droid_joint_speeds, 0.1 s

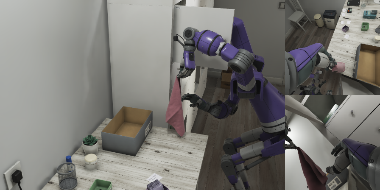R joints 49 0 -68 111 -86 -42 152, 418 213 155, 46 87 17, 74 -48 46, 50, tips 15 15 125, 21 79 126, 4 80 125, -13 80 122. L joints 29 136 31 90 120 -109 156, 449 365 378, 46 -14 -88, 58 -70 42, 0, tips 13 -51 123, 23 -51 126, 4 -48 126, -13 -46 122. Torso joints 258. Camera 165 1802 947, 29 -86 -43, -95 -32 -1

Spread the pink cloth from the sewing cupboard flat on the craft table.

[0.13, -0.29, -0.09, -0.20, 0.30, -0.24, -0.26, 0.54, 0.001, 0.049, 0.000, 0.000, -0.049, 0.000, -0.003, -0.053, -0.001, 0.003, -0.051, 0.001, 0.00, 0.00, 0.00, -0.01, 0.00, -0.01, -0.01, 1.00, 0.000, 0.000, 0.000, 0.000, 0.000, 0.000, 0.000, 0.000, 0.000, 0.000, 0.000, 0.000, -0.003]
